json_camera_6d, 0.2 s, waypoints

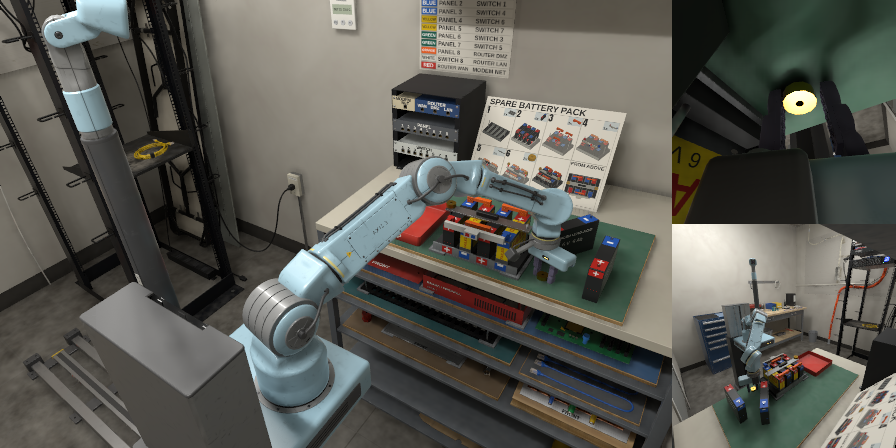R 515 121 1220, 9 84 54, 53 42 -74, 30. Base. Camera 836, -9 -84 -54
{"arm": {"position": [0.515, 0.121, 1.220], "rotation": [0.840, -0.358, 0.407, 0.534, 0.417, -0.735], "gripper": 0.030}, "base": [0.000, 0.000, 0.000]}

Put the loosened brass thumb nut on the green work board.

{"arm": {"position": [0.515, 0.120, 1.220], "rotation": [0.839, -0.359, 0.408, 0.536, 0.416, -0.735], "gripper": 0.035}, "base": [0.000, 0.000, 0.000]}
